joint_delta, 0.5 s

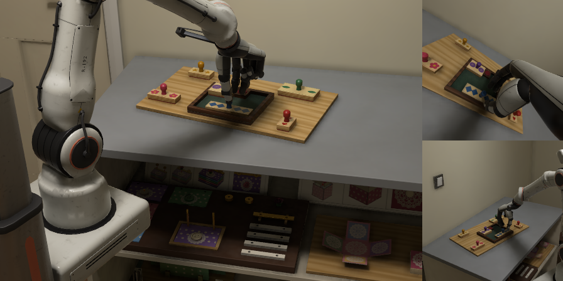R joints 11 10 115 24 26 -48, 641 -45 892, 0 2 -100, 99 11 0, 37, tips 21 38 176, 34 95 178, 9 97 177, -14 57 94, -30 55 84. Torso joints 420. Camera -821 -986 1753, 71 49 -50, 56 -83 -3

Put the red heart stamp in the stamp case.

R566536446306479782503t500499500i500501500m500500500r500500500l500500500
